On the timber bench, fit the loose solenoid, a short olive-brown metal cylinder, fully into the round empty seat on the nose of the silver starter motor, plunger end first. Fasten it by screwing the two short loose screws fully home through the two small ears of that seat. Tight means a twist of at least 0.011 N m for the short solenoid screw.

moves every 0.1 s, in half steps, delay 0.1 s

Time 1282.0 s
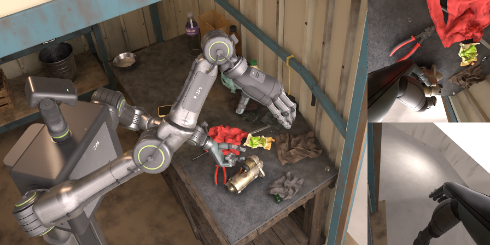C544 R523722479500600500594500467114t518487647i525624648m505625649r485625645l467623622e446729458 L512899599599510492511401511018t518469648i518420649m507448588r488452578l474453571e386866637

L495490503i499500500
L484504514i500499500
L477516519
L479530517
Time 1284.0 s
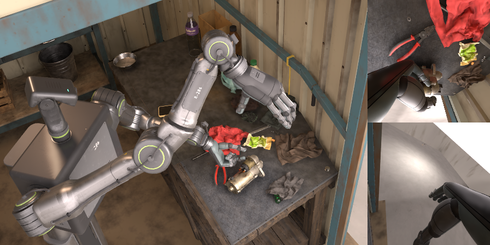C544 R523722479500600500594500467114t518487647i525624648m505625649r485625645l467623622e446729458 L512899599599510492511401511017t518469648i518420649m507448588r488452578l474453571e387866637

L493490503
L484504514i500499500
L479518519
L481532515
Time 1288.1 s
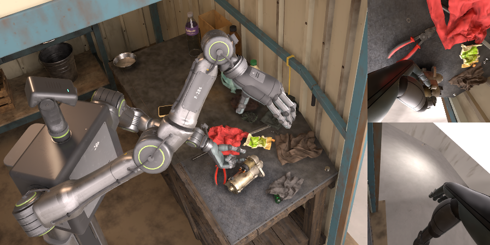C544 R523722479500600500594500467114t518487647i525624648m505625649r485625645l467623622e446729458 L511903600599510493511401511018t518469648i518418650m507448588r488452578l474453571e384866636

L505474493
L510476487i500503499
L512476486
L505480491i501508498
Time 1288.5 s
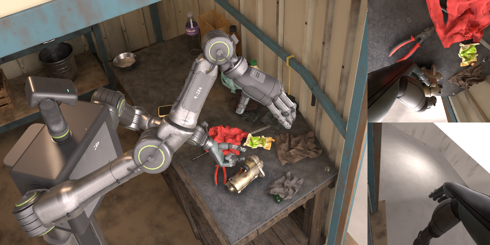C544 R524722479500600500594500467114t518487647i525624648m505625649r485625645l467623622e446729458 L512900599599511493512401510021t518469648i517413650m507448588r488452578l474453571e386866637

L498486502i501510498
L488498512i501512498
L481512517i501515497
L481526515i502517497
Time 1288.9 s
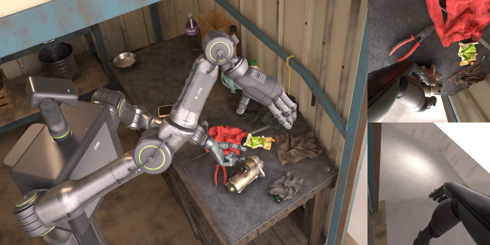C544 R524722479500600500594500467114t518487647i525624648m505625649r485625645l467623622e446729458 L511900600599511493511401510022t518469648i517411650m507448588r488452578l474453571e385864638

L487534508i502518497
L496540497i500502500
L508536487i499494501
L515520480i499492502
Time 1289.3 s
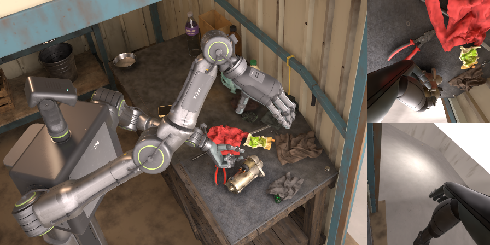C544 R523722479500600500594500467114t518487647i525624648m505625649r485625645l467623622e446729458 L510906601599510492510401511015t518469648i519425648m507448588r488452578l474453571e383867635

L515504480
L508488489
L498478498
L491476507
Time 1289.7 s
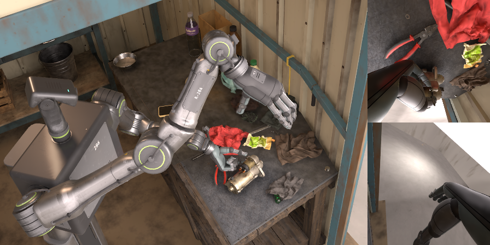C544 R524722479500600500594500467114t518487647i525624648m505625649r485625645l467623622e446729458 L512906599599510493511401511017t518469648i518420649m507448588r488452578l474453571e385868633

L486478510
L489480508
L493478503i500502499
L501476496
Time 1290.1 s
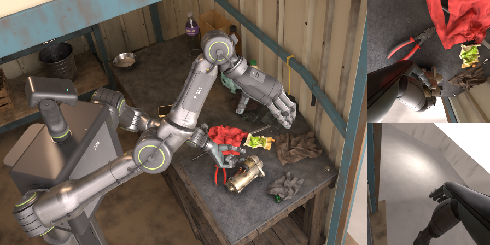C544 R523722479500600500594500467114t518487647i525624648m505625649r485625645l467623622e446729458 L511903600599510493511401511019t518469648i518417650m507448588r488452578l474453571e384866636

L505474491
L510474485i499505499
L510478485i499505499
L503484494i500501500
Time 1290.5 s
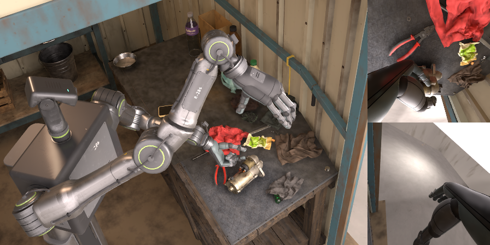C544 R523722479500600500594500467114t518487647i525624648m505625649r485625645l467623622e446729458 L512899599599510493511401511018t518469648i518420649m507448588r488452578l474453571e387866637

L493490505
L483504516
L479518519
L481530515
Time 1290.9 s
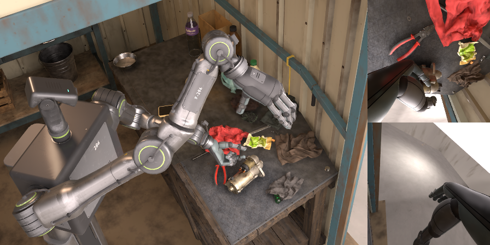C544 R524722479500600500594500467114t518487647i525624648m505625649r485625645l467623622e446729458 L511900600599510493511401511018t518469648i518419649m507448588r488452578l474453571e385864638

L487538508
L499538496
L508534487
L515518480
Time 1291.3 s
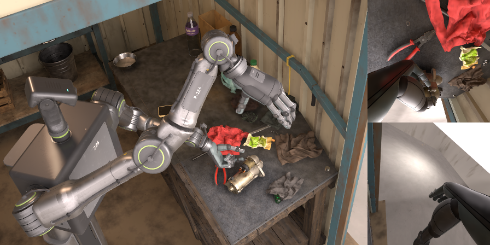C544 R523722479500600500594500467114t518487647i525624648m505625649r485625645l467623622e446729458 L510906601599510492510401511018t518469648i518419649m507448588r488452578l474453571e383867635

L515504480
L508488487
L498478498
L491476507
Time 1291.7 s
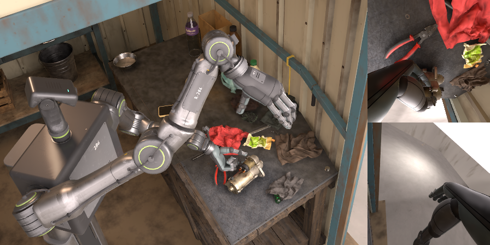C544 R524722479500600500594500467114t518487647i525624648m505625649r485625645l467623622e446729458 L512906598599510493511401511018t518469648i518419649m507448588r488452578l474453571e385868633

L486478510
L489478508
L493478503
L500476498
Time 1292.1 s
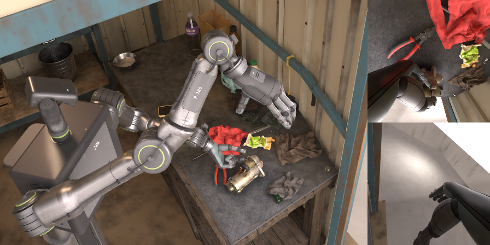C544 R523722479500600500594500467114t518487647i525624648m505625649r485625645l467623622e446729458 L511903600599510493511401511019t518469648i518417649m507448588r488452578l474453571e384866636

L505476491
L510474487i500505500
L512476486
L505484495i500502500
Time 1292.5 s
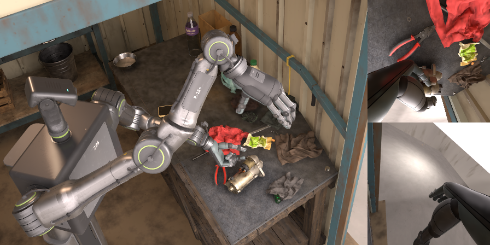C544 R523722479500600500594500467114t518487647i525624648m505625649r485625645l467623622e446729458 L512899599599510492511401511017t518469648i518420650m507448588r488452578l474453571e387865637

L495490503i499500500
L484504514i500499500
L479516519
L481530515
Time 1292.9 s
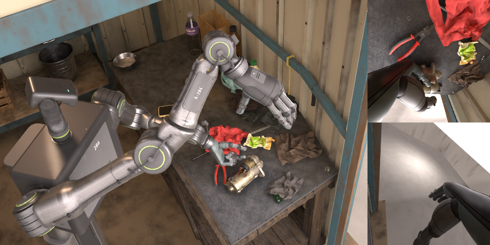C544 R524722479500600500594500467114t518487647i525624648m505625649r485625645l467623622e446729458 L511899600599510493511401511018t518469648i518420650m507448588r488452578l474453571e385864638

L486538510
L491530503
hold
hold
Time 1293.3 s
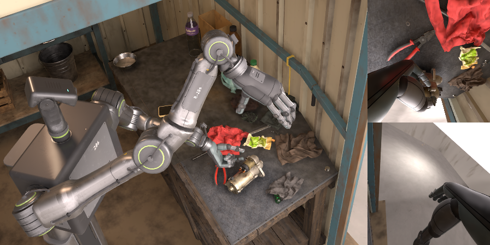C544 R524722479500600500594500467114t518487647i525624648m505625649r485625645l467623622e446729458 L510905602599510493511401511018t518469648i518420650m507448588r488452578l474453571e383866637

hold
hold
L505508493
L510516485
L515512480
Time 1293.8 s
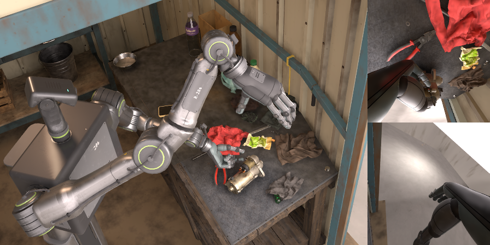C544 R523722479500600500594500467114t518487647i525624648m505625649r485625645l467623622e446729458 L510906601599510492511401511018t518469648i518420650m507448588r488452578l474453571e383867635

L515500480
L508488487
L501478496
L491476507
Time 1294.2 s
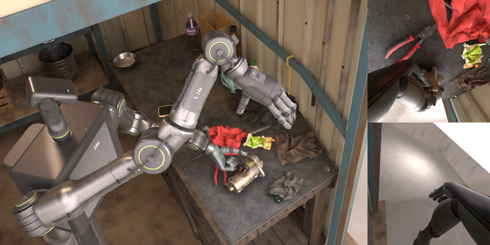C544 R524722479500600500594500467114t518487647i525624648m505625649r485625645l467623622e446729458 L513906599599510493511401511018t518469648i518420650m507448588r488452578l474453571e385868633

L486478510
L489480508
L493478503i499502499
L500476498
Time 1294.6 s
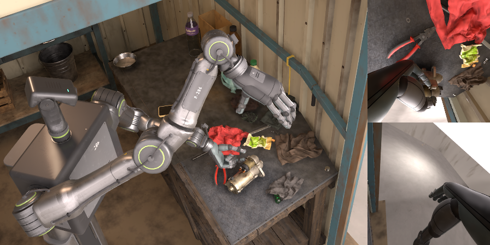C544 R523722479500600500594500467114t518487647i525624648m505625649r485625645l467623622e446729458 L511903600599510493511401511018t518469648i518418650m507448588r488452578l474453571e384866636

L505476493
L510476487i500503499
L510476485i500505499
L505480491i500507499
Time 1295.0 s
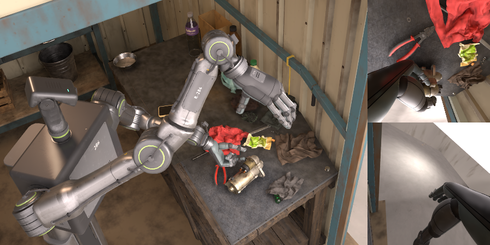C544 R524722479500600500594500467114t518487647i525624648m505625649r485625645l467623622e446729458 L512900599599511493512401510021t518469648i517413650m507448588r488452578l474453571e386865637

L498484502i501510499
L488498512i501512498
L481512517i501514497
L481526515i502517497
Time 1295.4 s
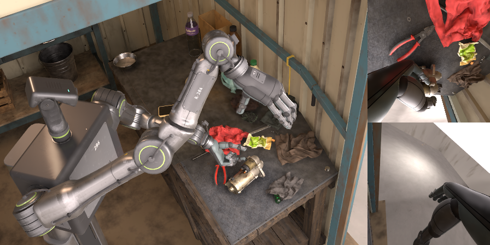C544 R524722479500600500594500467114t518487647i525624648m505625649r485625645l467623622e446729458 L511900600599511493511401510022t518469648i517412650m507448588r488452578l474453571e385864638

L487534506i502517497
L496540497i501504499
L508536487i499495501
L515520480i499493502
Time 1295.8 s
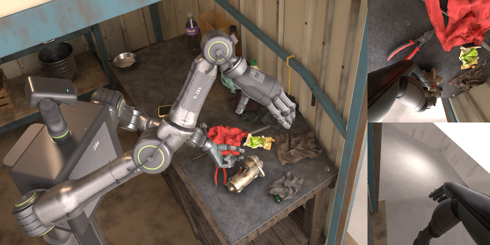C544 R523722479500600500594500467114t518487647i525624648m505625649r485625645l467623622e446729458 L511906601599510492510401511015t518469648i519425648m507448588r488452578l474453571e383867635

L515504482
L506490489
L498478498i500499500
L491476507
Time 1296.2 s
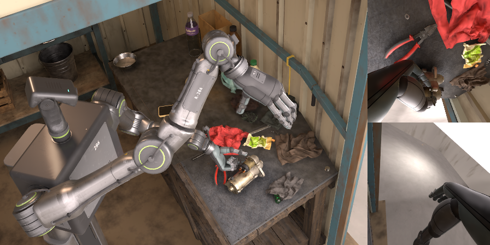C544 R524722479500600500594500467114t518487647i525624648m505625649r485625645l467623622e446729458 L513906599599510493511401511017t518469648i518420649m507448588r488452578l474453571e385868633

L486478510
L489480508
L493478503
L500476498i499501500
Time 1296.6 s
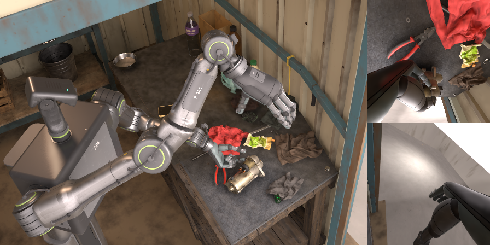C544 R523722479500600500594500467114t518487647i525624648m505625649r485625645l467623622e446729458 L511903600599510493511401511019t518469648i518418650m507448588r488452578l474453571e384866636

L505474491
L510474485i499505499
L510476485i500506498
L505484493i500503499
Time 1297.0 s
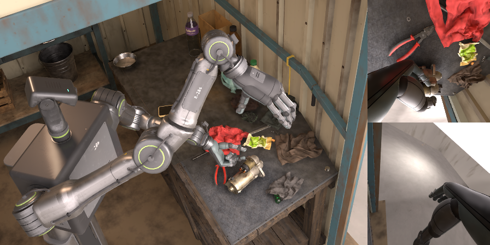C544 R523722479500600500594500467114t518487647i525624648m505625649r485625645l467623622e446729458 L512899599599510493511401511017t518469648i518420649m507448588r488452578l474453571e387865637

L493490503i501500500
L484504514i500499501
L479518521
L481530517
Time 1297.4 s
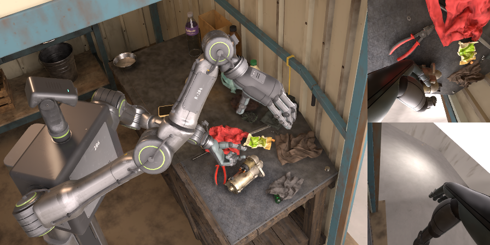C544 R524722479500600500594500467114t518487647i525624648m505625649r485625645l467623622e446729458 L511900600599510493511401511018t518469648i518419649m507448588r488452578l474453571e385864638

L487538508
L499538496
L508534487
L515518480
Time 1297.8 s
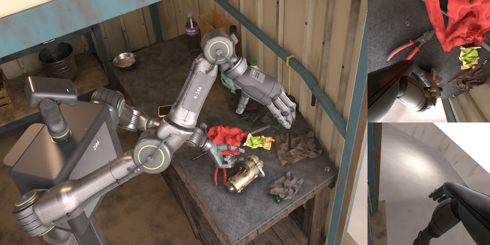C544 R523722479500600500594500467114t518487647i525624648m505625649r485625645l467623622e446729458 L511906601599510492510401511018t518469648i518419650m507448588r488452578l474453571e383867635

L515504480
L508488487
L498478498
L491476507
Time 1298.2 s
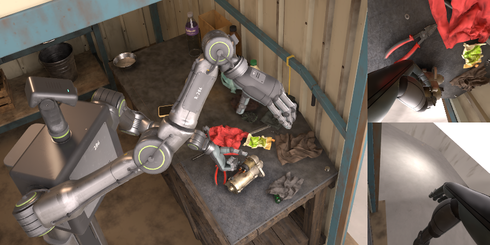C544 R524722479500600500594500467114t518487647i525624648m505625649r485625645l467623622e446729458 L513906599599510493511401511018t518469648i518419650m507448588r488452578l474453571e385868633

L486478510
L489480508
L493478503i500502499
L500476498
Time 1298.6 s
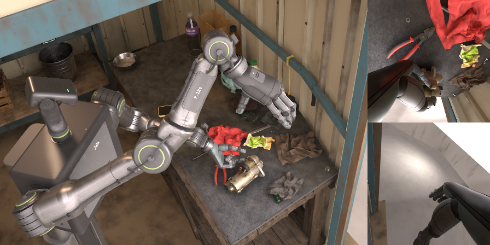C544 R523722479500600500594500467114t518487647i525624648m505625649r485625645l467623622e446729458 L511903600599510493511401511019t518469648i518417650m507448588r488452578l474453571e385866636

L505474491i500503499
L510474487
L512476486i500507499
L505482493
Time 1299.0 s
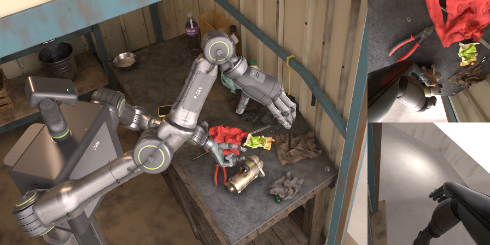C544 R523722479500600500594500467114t518487647i525624648m505625649r485625645l467623622e446729458 L512899599599510492511401511018t518469648i518419649m507448588r488452578l474453571e387865637

L493490503i500501500
L484504514i500499500
L479518519
L481530517
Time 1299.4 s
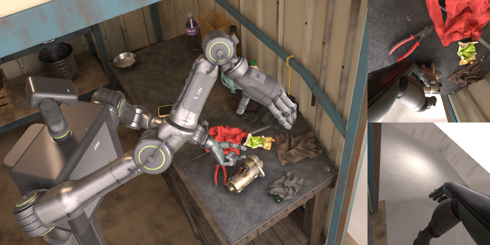C544 R524722479500600500594500467114t518487647i525624648m505625649r485625645l467623622e446729458 L511899600599510493511401511018t518469648i518420649m507448588r488452578l474453571e385864638

L487538508
L499538496
L508534487
L515518480
